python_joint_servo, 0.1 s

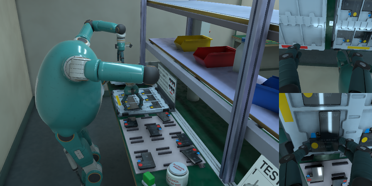R joints 91 40 -87 124 74 -82 105, 326 -51 29, 10 -5 -99, 100 1 10, 71, tips 0 -47 146, 12 41 147, -12 41 146. L joints 82 101 -56 133 -71 90 -36, 315 318 211, 0 1 -100, 0 -100 -1, 126, tips 0 75 145, 12 -74 147, -12 -74 147. Torso joints 474. Base. Camera 48 -1344 709, 22 89 -40, 97 -23 1
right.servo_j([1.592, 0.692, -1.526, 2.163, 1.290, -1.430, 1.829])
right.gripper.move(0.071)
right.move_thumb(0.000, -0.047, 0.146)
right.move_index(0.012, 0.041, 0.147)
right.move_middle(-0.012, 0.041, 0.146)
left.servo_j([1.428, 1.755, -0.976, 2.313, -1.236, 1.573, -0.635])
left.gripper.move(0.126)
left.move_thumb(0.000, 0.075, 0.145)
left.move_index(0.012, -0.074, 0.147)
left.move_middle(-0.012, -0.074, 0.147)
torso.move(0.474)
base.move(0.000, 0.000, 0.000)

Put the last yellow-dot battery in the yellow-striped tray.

right.servo_j([1.591, 0.690, -1.527, 2.162, 1.287, -1.429, 1.831])
right.gripper.move(0.056)
right.move_thumb(0.000, -0.040, 0.146)
right.move_index(0.012, 0.035, 0.147)
right.move_middle(-0.012, 0.035, 0.146)
left.move_thumb(0.000, 0.075, 0.146)
left.move_index(0.012, -0.073, 0.147)
left.move_middle(-0.012, -0.073, 0.147)
